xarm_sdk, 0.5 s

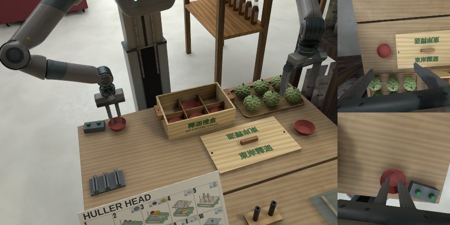R 280 -287 768, 0 0 -100, -10 -100 0, 26. L 624 440 948, 0 0 -100, 0 -100 0, 128. Base. Camera 1349 -340 1692, -72 22 -66, 35 93 -8
right.set_servo_cartesian([279.6, -286.6, 768.3, -179.8, 0.0, -5.7])
right.set_gripper_position(172)
left.set_servo_cartesian([624.0, 440.1, 948.1, -180.0, 0.1, 0.0])
left.set_gripper_position(850)
base.move(0.0, 0.0, 0.0)

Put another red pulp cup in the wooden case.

right.set_servo_cartesian([277.5, -285.4, 743.3, -179.9, -0.3, -5.7])
left.set_servo_cartesian([623.9, 440.1, 948.3, -180.0, 0.1, 0.0])
